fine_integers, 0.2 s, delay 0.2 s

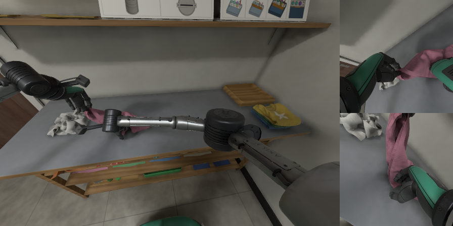R 523 160 826, 2 1 -100, 98 20 2, 36, tips 15 21 125, 21 72 126, 4 72 125, -13 72 122, -28 75 109. L 558 275 963, 3 1 -100, -99 -11 -3, 0, tips 16 -50 123, 25 -60 126, 3 -50 123, -12 -51 122, -28 -52 109. Base. Head -9 34. Camera 151 -13 1283, 73 -12 -68, -15 -99 2
52306,16021,82630,19831,24189,278,3556,1489,2144,12465,2083,7173,12555,404,7226,12506,-1257,7244,12156,-2760,7477,10906,55788,27484,96312,-23180,20794,-277,0,1643,-4954,12255,2515,-5962,12556,339,-5001,12340,-1229,-5097,12182,-2786,-5216,10932,0,0,0,-1509,5996

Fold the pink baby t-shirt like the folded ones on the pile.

52258,16032,82241,19826,24188,299,3546,1503,2130,12465,2080,7178,12553,407,7232,12502,-1254,7250,12152,-2755,7495,10906,55775,27478,96342,-23196,20762,-297,0,1986,-7852,10533,2016,-3922,11688,490,-4469,12018,-1231,-5132,12197,-2779,-5213,10932,4,-1,2,-1535,5996
